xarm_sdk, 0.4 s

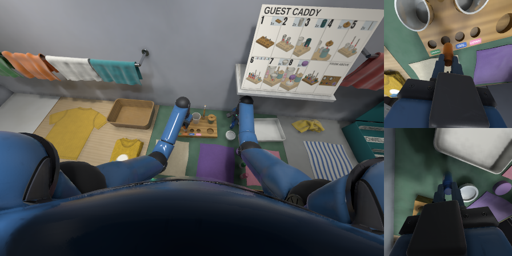R 599 -275 93, 0 -1 -100, -82 -57 0, 20. L 516 81 146, -1 -1 -100, -41 -91 1, 20. Base. Camera 95 4 901, 47 3 -88, 7 -100 0
right.set_servo_cartesian([598.5, -275.1, 92.6, 179.8, -0.2, -55.0])
right.set_gripper_position(179)
left.set_servo_cartesian([515.7, 80.9, 145.7, 179.5, 0.4, -24.1])
left.set_gripper_position(178)
base.move(0.0, 0.0, 0.0)

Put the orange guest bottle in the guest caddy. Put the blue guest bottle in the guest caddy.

right.set_servo_cartesian([598.1, -275.1, 93.0, 179.9, -0.3, -55.1])
right.set_gripper_position(125)
left.set_servo_cartesian([530.9, 85.0, 137.2, 180.2, 0.2, -25.1])
left.set_gripper_position(125)
base.move(-0.2, -0.1, 0.0)
